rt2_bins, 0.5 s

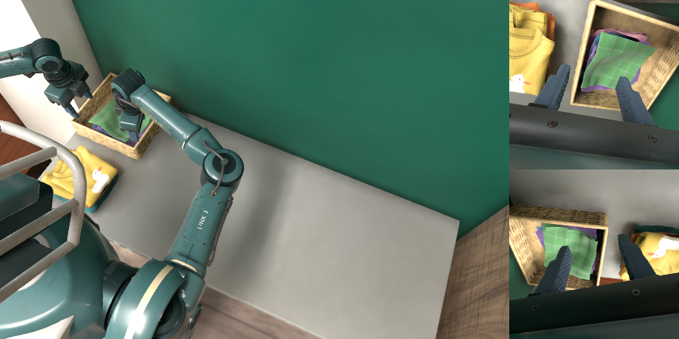R 479 110 954, 7 15 -99, -96 -27 -11, 59. L 474 282 967, 10 0 -99, 99 0 10, 59. Base. Camera -15 -396 1911, 46 15 -88, 39 -92 5

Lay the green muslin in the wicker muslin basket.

0 116 57 144 113 124 182 68 113 114 151 123 125 130 68 128 128 128
